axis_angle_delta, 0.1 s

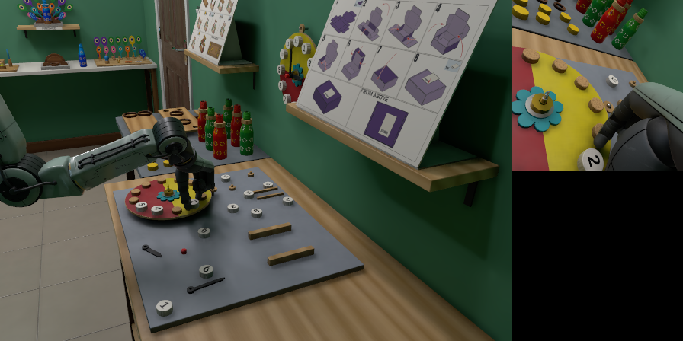R 478 -283 61, 0 0 -100, 99 17 0, 23, tips 20 28 149, 20 85 150, 8 54 85, -14 49 79. Base. Camera -303 -932 610, 79 45 -42, 51 -86 2

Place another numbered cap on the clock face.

position: 0.1 0.0 1.2; thumb: 0.0 0.0 0.0; index: 0.0 -0.1 0.0; middle: 0.0 0.0 0.2; ring: 0.0 0.0 0.1
